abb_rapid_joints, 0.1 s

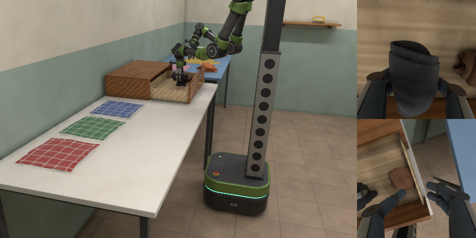R joints 29 3 111 44 -111 89, 473 -349 207, 17 -4 -98, -24 -97 0, 41, tips 0 -29 145, 12 28 146, -12 28 146. L joints -31 18 72 36 -73 111, 503 -106 86, 1 0 -100, -7 -100 0, 26, tips 0 22 146, 12 -22 146, -12 -22 146. Torso joints 751. Base. Camera 0 2062 642, 21 -91 -37, -97 -24 3
T_ROB_R: MoveAbsJ [29.0,3.0,111.5,44.4,-110.5,88.6], vmax, fine, tool0;
T_ROB_R: g_MoveTo 40.5;
T_ROB_R: Set_thumb [0.0,-29.5,145.2];
T_ROB_R: Set_index [11.5,27.9,146.4];
T_ROB_R: Set_middle [-11.5,28.4,146.3];
T_ROB_L: MoveAbsJ [-31.1,18.2,71.8,36.4,-72.7,111.1], vmax, fine, tool0;
T_ROB_L: g_MoveTo 26.5;
T_ROB_L: Set_thumb [0.0,21.6,145.6];
T_ROB_L: Set_index [11.5,-22.3,146.1];
T_ROB_L: Set_middle [-11.5,-21.5,146.1];
Set_torso [751.4];
Set_base [0.0,0.0,0.0];

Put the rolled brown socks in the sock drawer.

T_ROB_R: g_MoveTo 40.3;
T_ROB_R: Set_index [11.5,27.8,146.5];
T_ROB_R: Set_middle [-11.5,28.3,146.4];
T_ROB_L: MoveAbsJ [-31.9,19.0,69.6,36.5,-71.1,110.9], vmax, fine, tool0;
T_ROB_L: g_MoveTo 24.8;
T_ROB_L: Set_thumb [0.0,20.8,144.8];
T_ROB_L: Set_index [11.5,-22.0,145.8];
T_ROB_L: Set_middle [-11.5,-21.3,146.0];
Set_base [0.0,-0.1,0.0];
